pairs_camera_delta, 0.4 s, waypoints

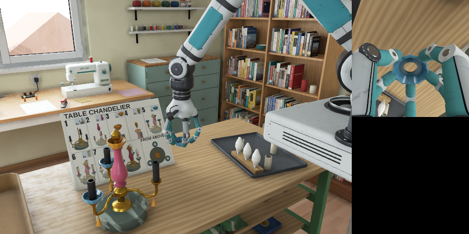R 20 77 1005, 0 94 34, -23 -33 91, 51, tips 0 -34 146, 32 -10 146, 20 27 146, -20 28 146, -31 -10 146. Base. Camera 628, -1 -94 -34

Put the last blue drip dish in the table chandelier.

position x=-79 y=+28 z=-122 rotation rx=-0.4 ry=+0.4 rz=+0.3 grip=-15 thumb thumb_x=+0 thumb_y=+15 thumb_z=-6 index index_x=-21 index_y=+6 index_z=-9 middle middle_x=-13 middle_y=-16 middle_z=-8 ring ring_x=+14 ring_y=-17 ring_z=-9 little little_x=+19 little_y=+7 little_z=-9 | base forward=+0 left=+0 turn_left=+0.0
